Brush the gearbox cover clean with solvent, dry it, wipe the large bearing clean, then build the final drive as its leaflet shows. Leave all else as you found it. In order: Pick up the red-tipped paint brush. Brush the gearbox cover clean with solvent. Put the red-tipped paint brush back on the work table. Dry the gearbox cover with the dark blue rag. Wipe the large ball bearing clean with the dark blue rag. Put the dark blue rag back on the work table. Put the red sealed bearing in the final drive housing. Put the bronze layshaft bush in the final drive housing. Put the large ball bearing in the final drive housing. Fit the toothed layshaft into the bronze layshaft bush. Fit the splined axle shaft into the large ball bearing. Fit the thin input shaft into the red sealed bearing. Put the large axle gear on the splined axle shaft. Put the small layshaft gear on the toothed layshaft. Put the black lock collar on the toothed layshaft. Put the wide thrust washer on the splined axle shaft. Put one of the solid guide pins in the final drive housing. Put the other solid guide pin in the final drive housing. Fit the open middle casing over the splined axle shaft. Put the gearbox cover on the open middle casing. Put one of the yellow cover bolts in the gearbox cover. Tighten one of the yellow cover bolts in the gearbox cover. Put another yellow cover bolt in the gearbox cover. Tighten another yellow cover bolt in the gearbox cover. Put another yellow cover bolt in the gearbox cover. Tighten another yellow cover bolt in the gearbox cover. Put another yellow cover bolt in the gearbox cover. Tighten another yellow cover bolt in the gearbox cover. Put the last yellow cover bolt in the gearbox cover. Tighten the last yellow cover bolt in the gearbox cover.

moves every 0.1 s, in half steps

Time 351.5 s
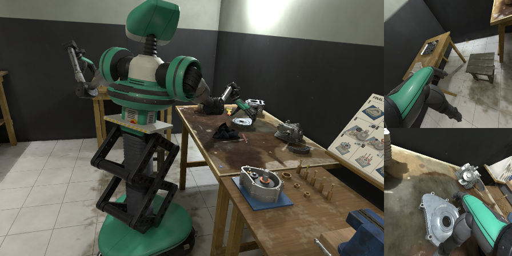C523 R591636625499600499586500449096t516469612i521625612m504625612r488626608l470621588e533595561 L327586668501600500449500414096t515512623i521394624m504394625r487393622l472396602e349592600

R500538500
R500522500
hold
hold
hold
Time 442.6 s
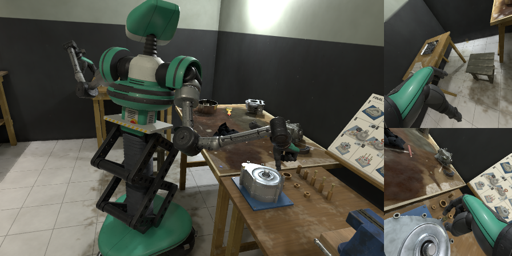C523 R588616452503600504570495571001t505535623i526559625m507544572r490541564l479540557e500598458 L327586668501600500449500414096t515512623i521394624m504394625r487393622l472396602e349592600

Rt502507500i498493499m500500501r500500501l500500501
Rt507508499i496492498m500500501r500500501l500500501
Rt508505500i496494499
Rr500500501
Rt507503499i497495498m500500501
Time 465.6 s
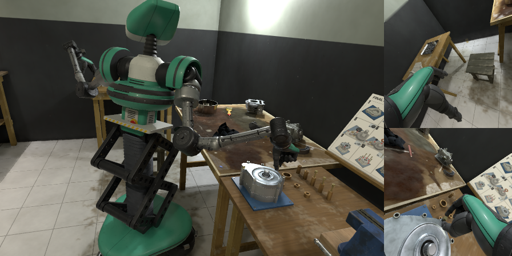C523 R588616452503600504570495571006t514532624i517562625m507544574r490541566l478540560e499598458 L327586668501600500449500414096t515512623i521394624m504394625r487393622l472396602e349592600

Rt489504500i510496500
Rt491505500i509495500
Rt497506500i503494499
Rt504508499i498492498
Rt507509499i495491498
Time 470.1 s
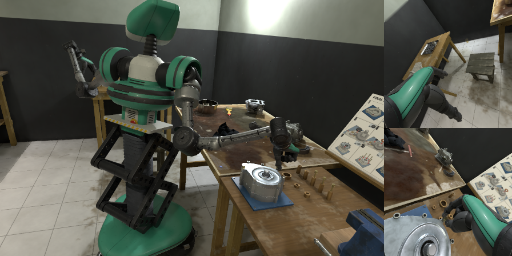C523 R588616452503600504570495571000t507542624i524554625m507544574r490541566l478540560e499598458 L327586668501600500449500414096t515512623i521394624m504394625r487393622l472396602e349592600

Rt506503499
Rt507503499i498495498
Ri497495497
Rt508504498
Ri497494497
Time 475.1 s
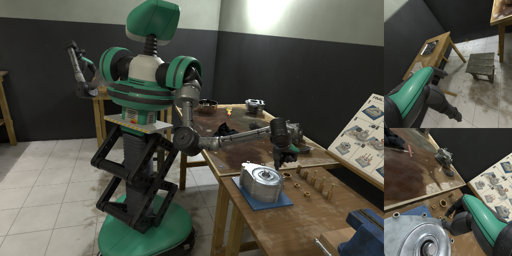C523 R588617452503600504570495571003t516534624i516560625m507544574r490541566l478540560e500598458 L327586668501600500449500414096t515512623i521394624m504394625r487393622l472396602e349592600

Rt497497500i503503500
R500500500t491501500i507499500
Rt489504500i510496500
Rt491506500i508495500
Rt497506500i503494500
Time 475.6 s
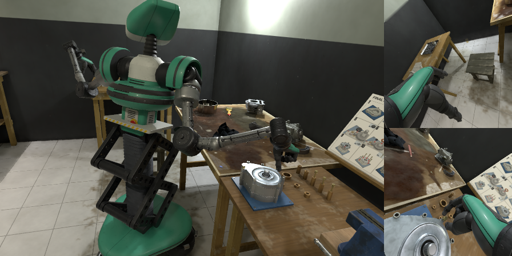C523 R588617452503600504570495571000t504536624i527558625m507544574r490541566l478540560e499598458 L327586668501600500449500414096t515512623i521394624m504394625r487393622l472396602e349592600

Rt504508499i498493499
Rt507509499i495491498
Rt508505499i496494498
hold
Rt506503499i497495498
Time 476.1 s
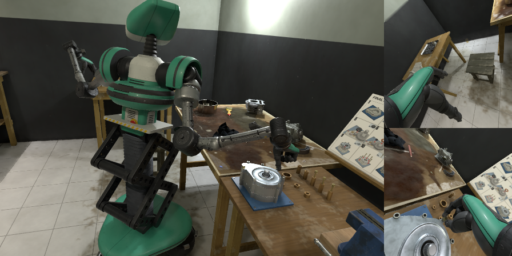C523 R588617452503600504570495571000t508541624i523555625m507544574r490541566l478540560e499598458 L327586668501600500449500414096t515512623i521394624m504394625r487393622l472396602e349592600

Rt506504499
Rt507504498i497495497
Rt508505498i497494497
Rt508505498i496494498
Rt508506498i497493498
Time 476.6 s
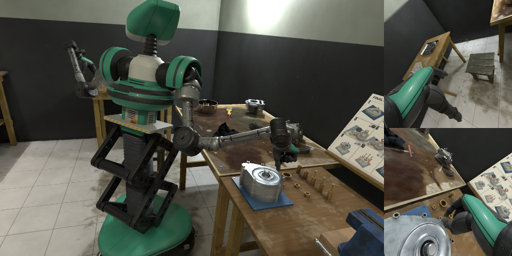C523 R588617452503600504570495571000t512538624i517558625m507544574r490541566l478540560e499598458 L327586668501600500449500414096t515512623i521394624m504394625r487393622l472396602e349592600

hold
Rt503498500i499501500
Rt503495500i500503500
Rt502494500i499505500
Rt499496500i501504500
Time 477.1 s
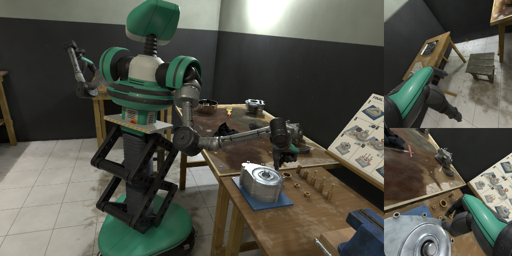C523 R588617452503600504570495571005t516533624i515561625m507544574r490541566l478540560e499598458 L327586668501600500449500414096t515512623i521394624m504394625r487393622l472396602e349592600

Rt494499500i506501500
Rt490503500i510497500
Rt490505500i510495500
Rt494506500i505494499
Rt501507500i500493499
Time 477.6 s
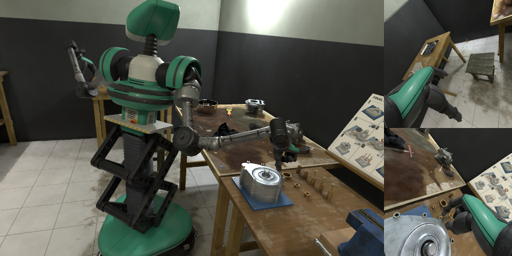C523 R588617452503600504570495571000t504537624i527557625m507544574r490541566l478540560e499598458 L327586668501600500449500414096t515512623i521394624m504394625r487393622l472396602e349592600

Rt506509499i496491498
Rt507508499i495492498
Rt506504499i496495498
Rt506503499
Rt507503499i497495498
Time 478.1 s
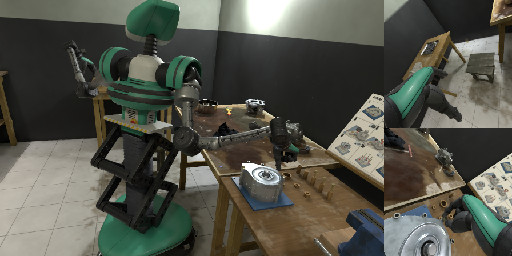C523 R588617452503600504570495571000t508540624i523555625m507544574r490541566l478540560e499598458 L327586668501600500449500414096t515512623i521394624m504394625r487393622l472396602e349592600

hold
Rt507504498i496495497
Rt508505498
Ri497493497
Rt507507498
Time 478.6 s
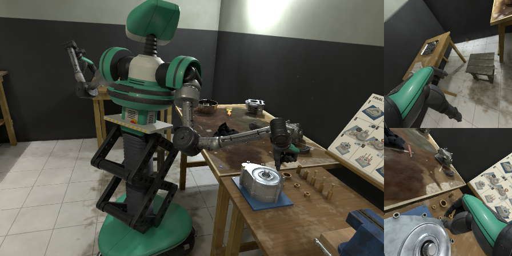C523 R588617452503600504570495571000t512538624i517558625m507544574r490541566l478540560e499598458 L327586668501600500449500414096t515512623i521394624m504394625r487393622l472396602e349592600

hold
Rt503497500i499502500
Rt503494500i499505500
Rt501494500
Rt496497500i504502500
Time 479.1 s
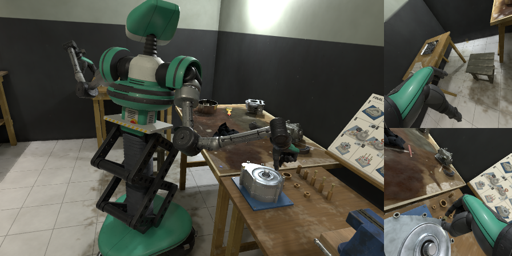C523 R588617452503600504570495571006t515532624i516562625m507544574r490541566l478540560e499598458 L327586668501600500449500414096t515512623i521394624m504394625r487393622l472396602e349592600

Rt491501500i508499500
Rt489505500i510496500
Rt492507500i507494500
Rt499507499i502494499
Rt505508499i497492498
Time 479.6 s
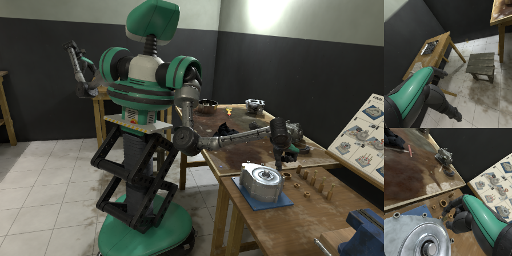C523 R588617452503600504570495571000t505539624i526556625m507544574r490541566l478540560e499598458 L327586668501600500449500414096t515512623i521394624m504394625r487393622l472396602e349592600

Rt507508499i495491498
Rt507504500i496494499
hold
Rt506503499i497495498
Rt507504498i497495497
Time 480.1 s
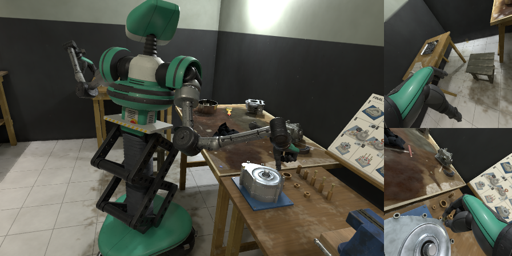C523 R588617452503600504570495571000t508540624i522556626m507544574r490541566l478540560e499598458 L327586668501600500449500414096t515512623i521394624m504394625r487393622l472396602e349592600

Ri497495497
Rt508505498i497494497
Ri497493498
Rt508506498
hold
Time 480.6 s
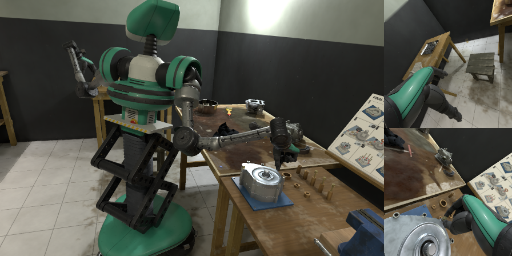C523 R588617452504600504570495571000t513538624i517558626m507544574r490541566l478540560e499598458 L327586668501600500449500414096t515512623i521394624m504394625r487393622l472396602e349592600

Rt504498500i499501499
Rt503495500i499504499
R499500501t502494500i499505500
Rt498496500i502503500
Rt492500500i506500500
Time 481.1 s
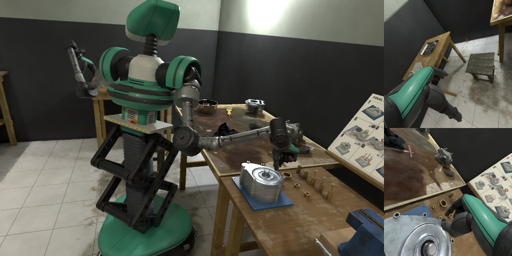C523 R588617452503600504570495571006t515532624i517562625m507544574r490541566l478540560e499598458 L327586668501600500449500414096t515512623i521394624m504394625r487393622l472396602e349592600

Rt489504500i510497500
Rt490506500i509495500
Rt496506500i504494500
Rt502507499i498493498
Rt507509499i496491498
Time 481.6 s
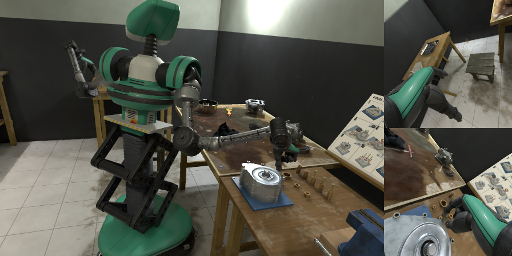C523 R588617452503600504570495571000t506540624i525555625m507544574r490541566l478540560e499598458 L327586668501600500449500414096t515512623i521394624m504394625r487393622l472396602e349592600

Rt508506499i496494498
hold
Rt506503499i497495498
Rt506504499i497495498
Rt507504499i497495498
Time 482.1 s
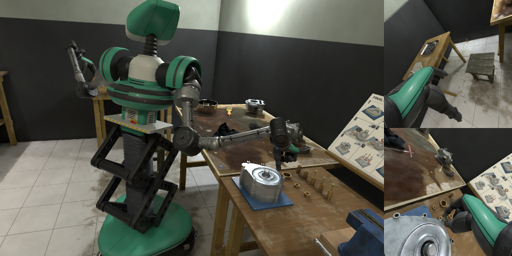C523 R588617452503600504570495571000t508540624i522556625m507544574r490541566l478540560e499598458 L327586668501600500449500414096t515512623i521394624m504394625r487393622l472396602e349592600

Rt508505498i497494497
Ri497494497
Rt508506497i497493497
hold
Rt504498500i498501500
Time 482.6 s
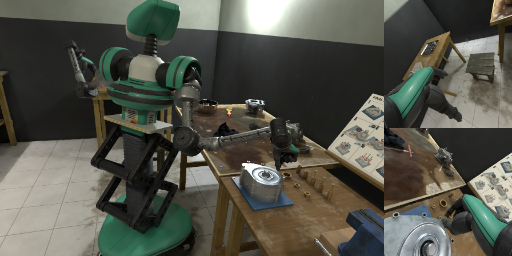C523 R588617452503600504570495571000t513538623i516557625m507544574r490541566l478540560e500598458 L328586668501600500449500414096t515512623i521394624m504394625r487393622l472396602e349592600

Rt503496500i499503500
Rt503494500i500505500
Rt501496500i501504500
R500500500t495498500i505502500
Rt490502500i509498500
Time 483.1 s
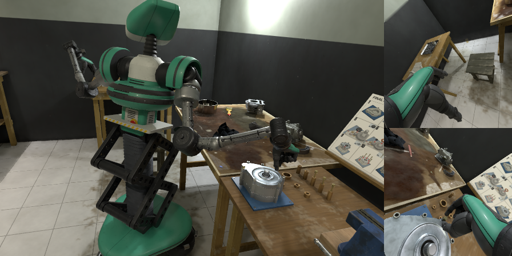C523 R588617452503600504570495571006t513532623i519562625m507544574r490541566l478540560e499598458 L327586668501600500449500414096t515512623i521394624m504394625r487393622l472396602e349592600

Rt489505500i510495500
Rt493506500i506494500
Rt499507500i500493499
Rt505508499i496492498
Rt507509499i495492498
